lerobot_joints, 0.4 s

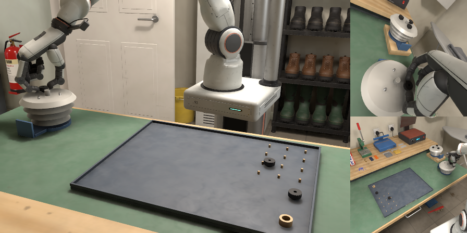R joints 35 20 100 0 27 -17, 622 -361 925, 1 -1 -100, 86 -51 1, 13, tips 16 41 154, 34 88 157, 9 63 99, -14 58 88, -31 57 80. Torso joints 440. Base. Camera 1359 527 1263, -81 -46 -36, -50 87 0
{"j1.pos": 35.3, "j2.pos": 19.5, "j3.pos": 99.7, "j4.pos": -0.2, "j5.pos": 27.0, "j6.pos": -17.1, "grip.pos": 10, "thumb_x.pos": 16.1, "thumb_y.pos": 40.8, "thumb_z.pos": 154.2, "index_x.pos": 34.0, "index_y.pos": 87.7, "index_z.pos": 156.9, "middle_x.pos": 9.3, "middle_y.pos": 62.6, "middle_z.pos": 99.2, "ring_x.pos": -13.6, "ring_y.pos": 58.3, "ring_z.pos": 88.3, "little_x.pos": -30.6, "little_y.pos": 57.4, "little_z.pos": 79.8, "t1.pos": 440.5, "forward.pos": 0.0, "left.pos": 0.0, "turn_left.pos": 0.0}

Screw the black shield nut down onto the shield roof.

{"j1.pos": 35.3, "j2.pos": 19.5, "j3.pos": 99.7, "j4.pos": -0.3, "j5.pos": 27.0, "j6.pos": -17.0, "grip.pos": 0, "thumb_x.pos": 13.5, "thumb_y.pos": 53.3, "thumb_z.pos": 153.1, "index_x.pos": 36.7, "index_y.pos": 75.4, "index_z.pos": 154.9, "middle_x.pos": 9.3, "middle_y.pos": 62.6, "middle_z.pos": 99.3, "ring_x.pos": -13.6, "ring_y.pos": 58.2, "ring_z.pos": 87.6, "little_x.pos": -30.3, "little_y.pos": 57.5, "little_z.pos": 80.0, "t1.pos": 440.4, "forward.pos": 0.0, "left.pos": 0.0, "turn_left.pos": 0.0}
